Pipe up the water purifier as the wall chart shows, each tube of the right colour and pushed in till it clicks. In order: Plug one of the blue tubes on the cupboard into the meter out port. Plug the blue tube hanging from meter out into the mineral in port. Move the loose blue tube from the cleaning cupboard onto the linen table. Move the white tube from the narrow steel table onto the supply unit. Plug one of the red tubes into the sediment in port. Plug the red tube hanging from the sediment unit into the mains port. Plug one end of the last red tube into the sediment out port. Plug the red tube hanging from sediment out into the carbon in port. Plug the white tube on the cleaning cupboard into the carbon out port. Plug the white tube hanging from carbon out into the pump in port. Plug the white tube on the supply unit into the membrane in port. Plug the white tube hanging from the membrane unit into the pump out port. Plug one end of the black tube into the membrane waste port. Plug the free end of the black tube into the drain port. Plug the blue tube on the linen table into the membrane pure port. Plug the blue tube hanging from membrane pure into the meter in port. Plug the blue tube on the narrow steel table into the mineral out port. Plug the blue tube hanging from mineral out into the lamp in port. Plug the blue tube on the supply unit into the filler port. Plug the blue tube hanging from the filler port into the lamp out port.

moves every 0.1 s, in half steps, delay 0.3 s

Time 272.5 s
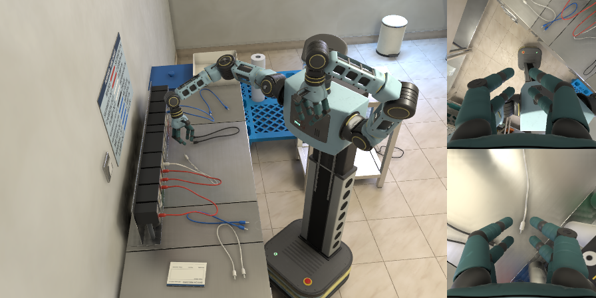C542 R432837638519596478425500434025t518479632i519521631m481521631r481479631e489756675 L556710513500600500435500576021t519519631i519481631m481481631r481519632e622693506

hold
hold
hold
R503512495510510508500
R504526489521520516500
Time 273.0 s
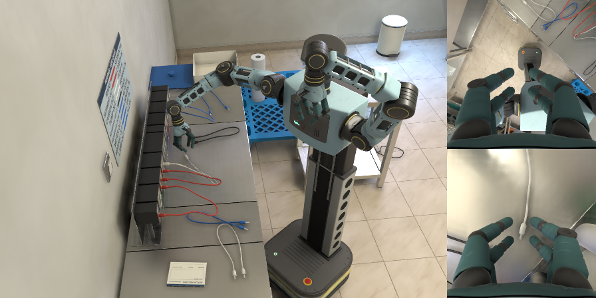C542 R432846638519596478425499434025t518479632i519521631m481521631r481479631e489764673 L556710513500600500435500576021t519519631i519481631m481481631r481519632e622693506

R509542484535532524500
R509550480540536527500
R506556481530528521500
R503558486
R502554492e496536482
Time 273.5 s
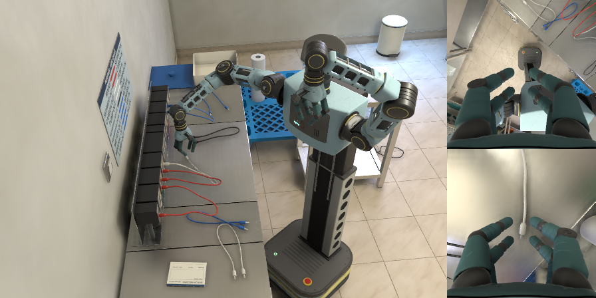C542 R432852636508599491417501444025t518479632i519521631m481521631r481479631e489763673 L556710513500600500435500576021t519519631i519481631m481481631r481519632e622693506

R503544499501500503500
R503526499
hold
hold
hold
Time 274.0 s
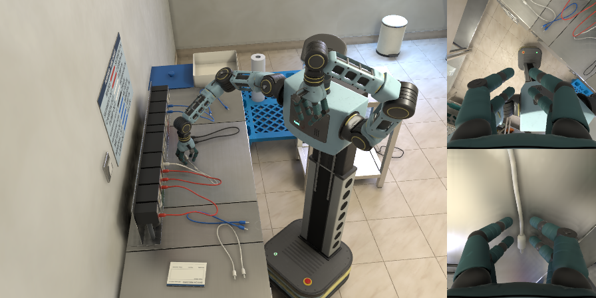C542 R432863634500600500412500452026t518479631i519521631m481521631r481479631e488770670 L556710513500600500435500576021t519519631i519481631m481481631r481519632e622692506

Rt501499500
Rt501506500i500493500m500493500r500508500
Rt501511500i500493501m500489498r500511498
Rt501513500
Rt500514499i500494501r500507498
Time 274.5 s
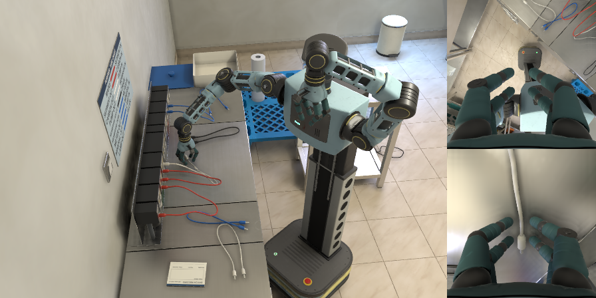C542 R432863634500600500412500452025t518479631i519521631m481521631r481479631e488771670 L556710513500600500435500576021t519519631i519481631m481481631r481519632e622692505

Rt500509498i500493500r500505498
Rt499501499m500495499
Rt499494500i500496500m500494499
hold
hold
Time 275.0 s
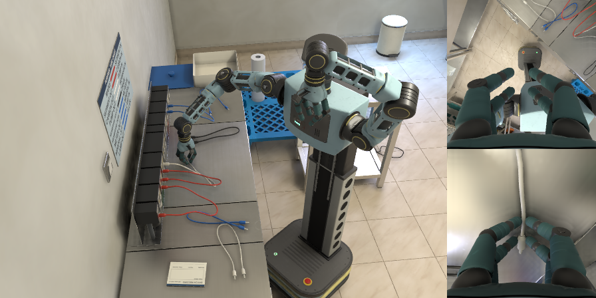C542 R432863634499600499412499452004t519493631i519514632m481514630r481487630e488771670 L556710512500600500435500576021t519519631i519481631m481481631r481519632e622692505

hold
hold
Rt500503500i500495499m500501500r500497501
Rt500505500i500494499
hold
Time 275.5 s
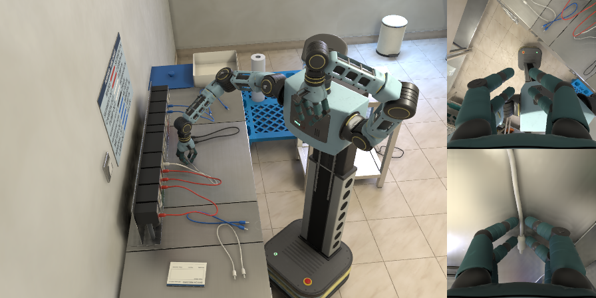C542 R432863634499600499412499453009t518488631i519513632m481513631r481486630e488770670 L556710513500600500435500576021t519519631i519481631m481481631r481519632e622692506

Rt500505500
Rt500505500i500494500
Rt500506500
Rt500506499i500493499
Rt500504499i500496499m500499500
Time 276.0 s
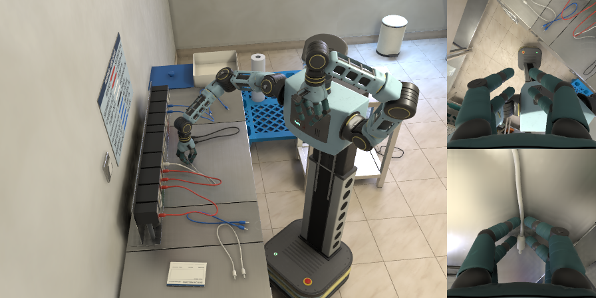C542 R432863634499600499412499452004t518492631i519512632m481515631r481484631e488771670 L557710513500600500435500576021t519519631i519481631m481481631r481519632e622692506

Rt500508496i500488495m500492497r500507498
Rt500512494i500481492m500485494r500515495
Rt500516492i500476488m500480491r500520492
hold
hold
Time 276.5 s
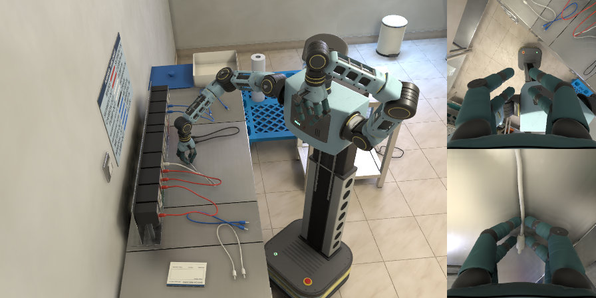C542 R432863634500600499412499452003t518493632i519512632m481513631r481485631e488771670 L557710513500600500435500576021t519519631i519481631m481481631r481519632e622692505

R508474502
R512434502
R511386501500494500500
R509360500500486500500
R507348499501480498500
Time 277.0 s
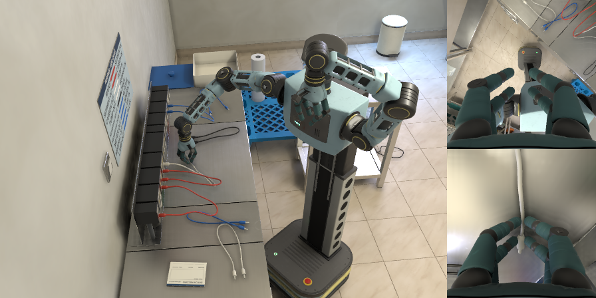C542 R433861634500600500412500452003t518493632i519512632m481512630r481487630e488770670 L556710513500600500435500576021t519519631i519481631m481481631r481519632e622692506

R507348495501478498500
R516368468501476498500
R527396435501476498500
R540436399499476497500
R549470374499476497500
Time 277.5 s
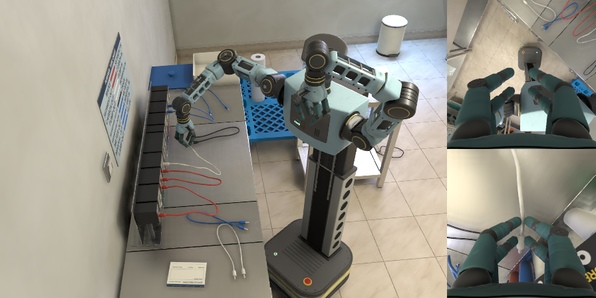C542 R434831633499600500418499442003t518493632i519512632m481512630r481487630e491750676 L556710513500600500435500576021t519519631i519481631m481481631r481519632e623692506

R556490362499476497500
R556498357500478500500
R558498358500478500500e463606411
R556498357500478500500
R558498358500478500500
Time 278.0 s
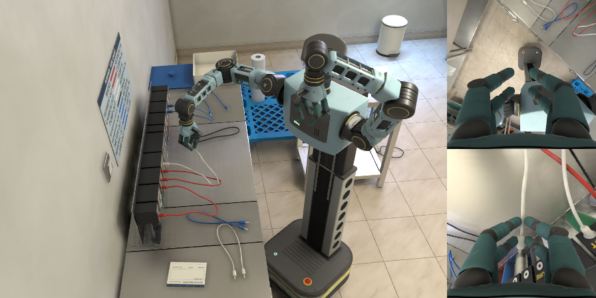C542 R442821609501600501430501428003t518493632i519512632m481512630r481487630e488759672 L556710513500600500435500576021t519519631i519481631m481481631r481519632e622692506

R557498360500478500500
R550498377499482502500
R541498401497486501500e487520415
R527498442497490501500e490504451
R514498475
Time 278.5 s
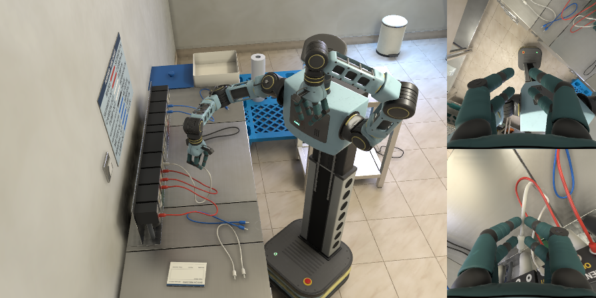C542 R454821577501600502443502418003t518493632i519512632m481512630r481487630e480780649 L556710513500600500435500576021t519519631i519481631m481481631r481519632e622692506

hold
hold
hold
hold
hold
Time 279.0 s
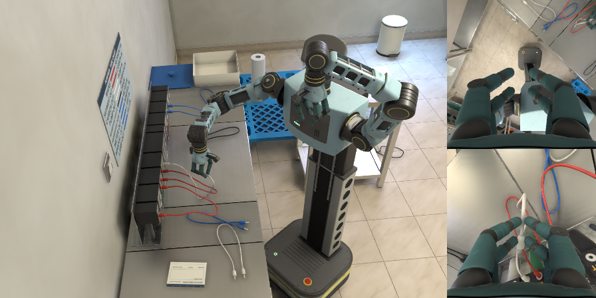C542 R458821567500600501448501415003t518493632i519512632m481512630r481487630e478782638 L556710513500600500435500576021t519519631i519481631m481481631r481519632e622693506

B502503500
B509512500
B519524500
B527534499
B532540499
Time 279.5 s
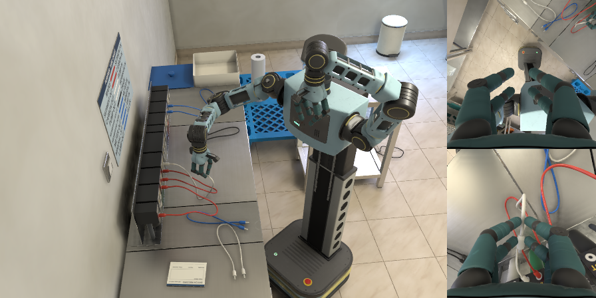C542 R458821566500600500448500415003t518493632i519512632m481512630r481487630e478782638 L556709512500600500435500576021t519519631i519481631m481481631r481519632e622693505

B533542500
B529539500
B523530500
B515518500
hold
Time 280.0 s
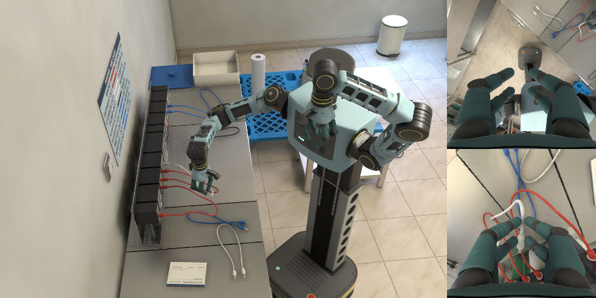C542 R459821539500600501448501415003t518493632i519512632m481512630r481487630e479782614 L557710484500600501435500576021t519519631i519481631m481481631r481519632e623693481

hold
hold
hold
hold
hold
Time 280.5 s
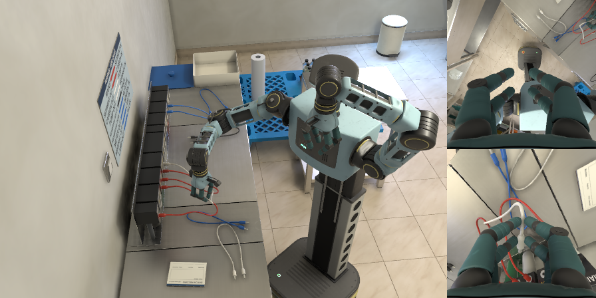C542 R459821533500600501448501415003t518493632i519512632m481512630r481487630e479782604 L558709479500600500435500576021t519519631i519481631m481481631r481519632e624692471

hold
hold
hold
hold
hold
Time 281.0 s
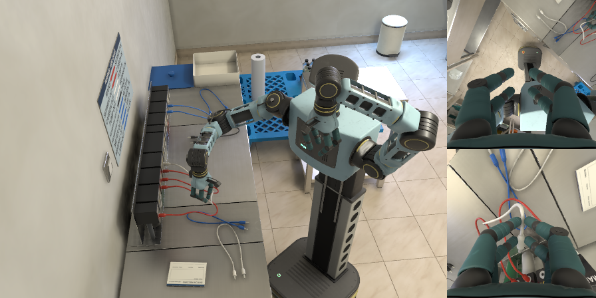C542 R459821531500600501448501415003t518493632i519512632m481512630r481487630e479782603 L558710477500600500435500576021t519519631i519481631m481481631r481519632e624693471

hold
R483504498500484500500
R461508497500464500500
R437514495499444502500
R422520491499430502500
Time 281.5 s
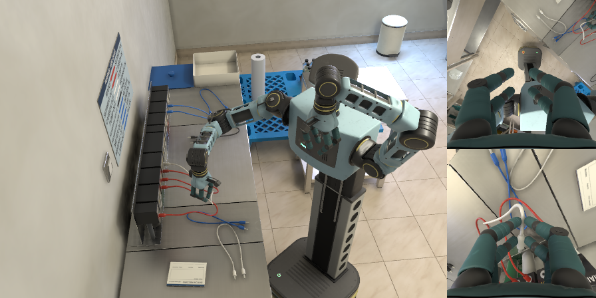C542 R459821532500600501448501414003t518493632i519512632m481512630r481487630e479782604 L557710478500600500435500576021t519519631i519481631m481481631r481519632e624693471

R414522491499422502500
R411524492499422502500r500517492
R417522493499442502500
R427518496498466504500
R453512499
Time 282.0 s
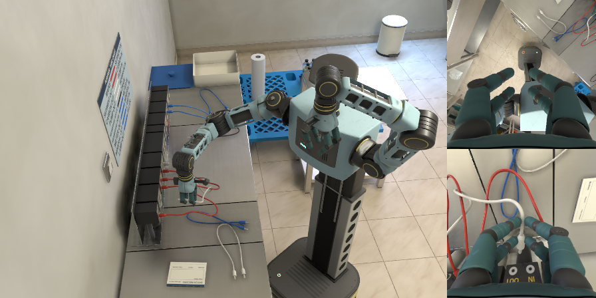C542 R443825531500600501493501400003t518493632i519512632m481512630r481487630e478780599 L557710478500600500435500576021t519519631i519481631m481481631r481519632e624693471

hold
hold
R500498500499500502500
hold
hold
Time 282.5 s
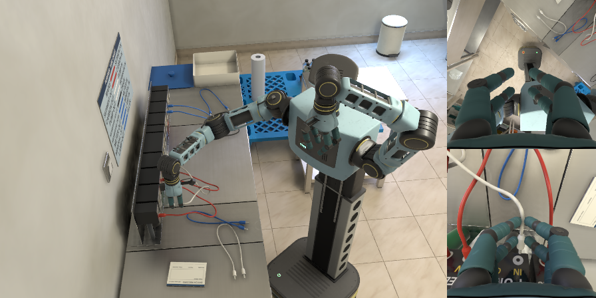C542 R431829530500600500514500401003t518493632i519512632m481512630r481487630e476778592 L557710478500600500435500576021t519519631i519481631m481481631r481519632e624693471

R503498499
hold
R496498500501502498500
R488498500500502496500
R482496499500504496500
R481498501500504496500
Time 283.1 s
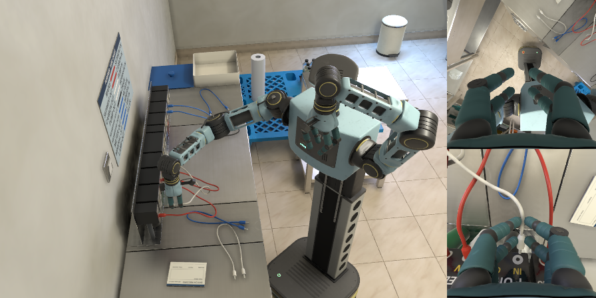C542 R430828530499600500514500401003t518493632i519512632m481512630r481487630e476778592 L558710478500600500435500576021t519519631i519481631m481481631r481519632e624693471

R484496500
R487498502
R488498500
R487498499
hold
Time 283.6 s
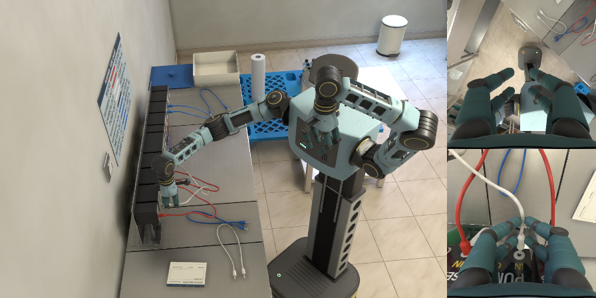C542 R426828530503600500512500401003t518493632i519512632m481512630r481487630e476776587 L557710478500600500435500576021t519519631i519481631m481481631r481519632e624693471

hold
hold
hold
hold
hold
R483502502t500522488i500467481m500473485r500526486
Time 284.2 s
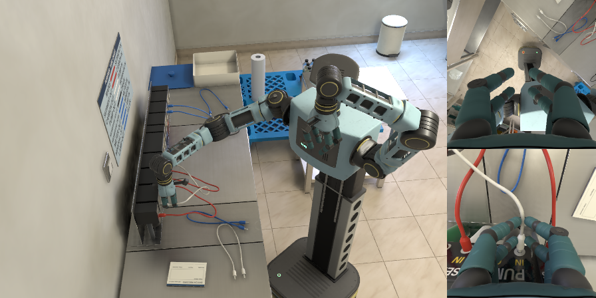C542 R425828530503600500512500401003t518493632i519512632m481512630r481487630e476775585 L558710478500600500435500576021t519519631i519481631m481481631r481519632e624693471

R470504501498500499500t500526484i500461474m500467479r500532480
R466502499t500527483i500461473m500467478r500533479
R466504499m500467478
R473506499
hold
R484506500
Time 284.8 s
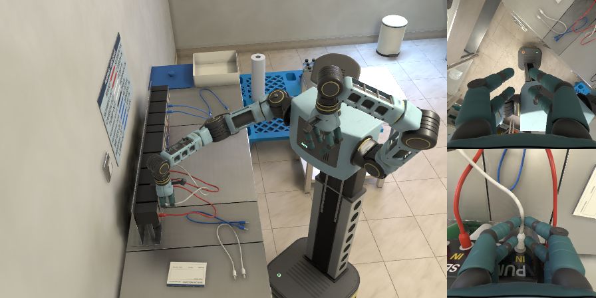C542 R422828530504600500512499401003t518493632i519512632m481511630r481488630e476773581 L559710478500600500435500576021t519519631i519481631m481481631r481519632e624693471

R491508500
R493508501
hold
hold
hold
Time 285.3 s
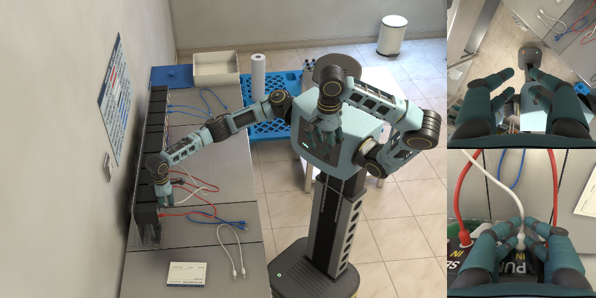C542 R422827530504600500512500401003t518493632i519512632m481510630r481487630e476773580 L559710478500600500435500576021t519519631i519481631m481481631r481519632e623693471

hold
R490506501500500500500m500468479r500532480
Rt500518489i500471482m500476486r500524487
Rt500500496i500491494m500495496r500507496
Rt500488499i500507499m500509501r500493501
Rt500486500i500511500m500511501r500491501
Rt500486501i500513501m500511502r500491502
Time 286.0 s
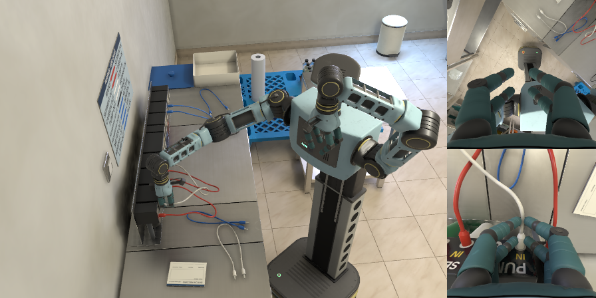C542 R422828530503600500512500401003t518493632i519512632m481511630r481487630e476773581 L559710478500600500435500576021t519519631i519481631m481481631r481519632e624693471

Rt500494500i500507500m500506501r500493501
Rt500499500i500502500m500502500
hold
Rt500501500
Rt500501500
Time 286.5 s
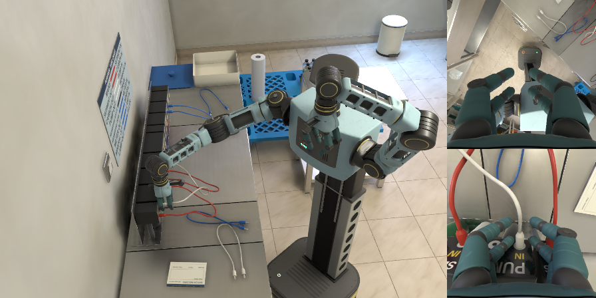C542 R421828529502600500511500401028t518477631i519521631m481521631r481479631e476773581 L558710477500600500435500576021t519519631i519481631m481481631r481519632e624693471

hold
R500496504r500499500
R511472506
R526444503499496497500
R561432488501476498500
R596440466500454500500r500501500
R620466441500438500500r500502500
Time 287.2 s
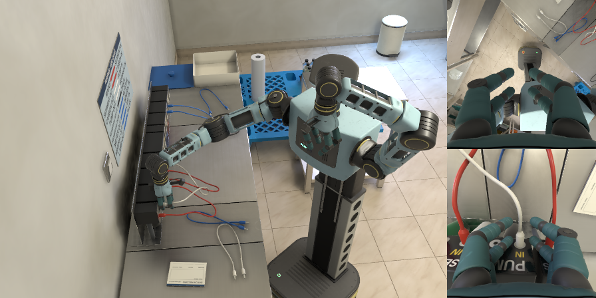C542 R421826530503600500511500401026t518479631i519521631m481521631r481477631e476773582 L558710477500600500435500576021t519519631i519481631m481481631r481519632e624693471

R626492421500432500500e507514479
R626508409501430498500e510512457
R626514405501428498500e514510446
R626514405498428499500
R625512407498428499500
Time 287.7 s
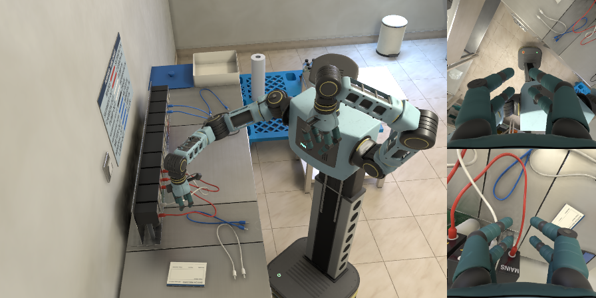C542 R442817518501600501548500412026t518479631i519521631m481521631r481478631e476775586 L558710478500600500435500576021t519519631i519481631m481481631r481519632e624693471

R624518408498428499500
R620530411498426499500
R608560420498426499500
R593588430497428501500
R585608437497430501500
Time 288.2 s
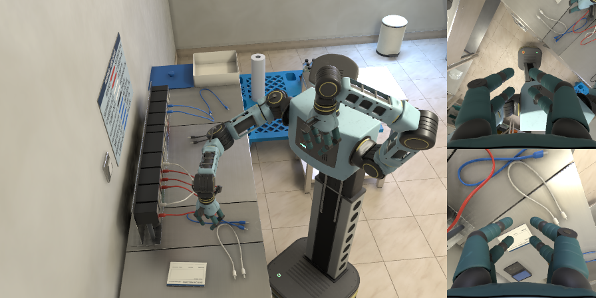C542 R469821496501600502587500451026t518479631i519521631m481521631r481479631e480777572 L558710478500600500435500576021t519519631i519481631m481481631r481519632e624692471

R578612442496432500500
R568600451496448500500
R554580464497470501500
R534548480497486501500
R516522493
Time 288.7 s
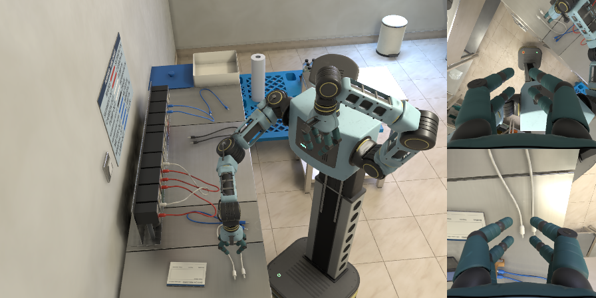C542 R489842480500600501600500504026t518479631i519521631m481521631r481479631e490783557 L558710477500600500435500576021t519519631i519481631m481481631r481519632e624692471

hold
hold
hold
hold
hold
